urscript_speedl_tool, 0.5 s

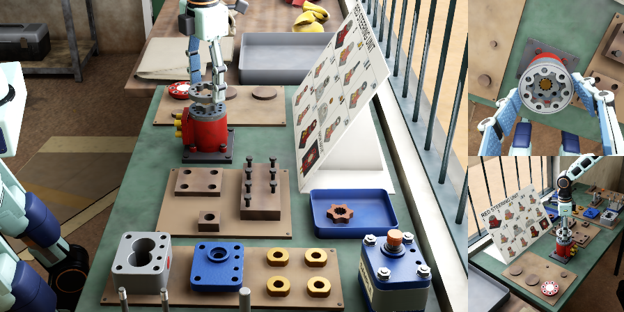R -71 552 1158, -1 100 1, 56 1 -83, 81. Base. Camera 1527, -1 53 85, 100 2 0

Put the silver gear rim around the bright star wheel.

speedl(in_tool([-0.002, 0.001, 0.023, 0.00, 0.00, 0.00]), a=5)
rq_move(125)
set_base([0.000, 0.000, 0.000])
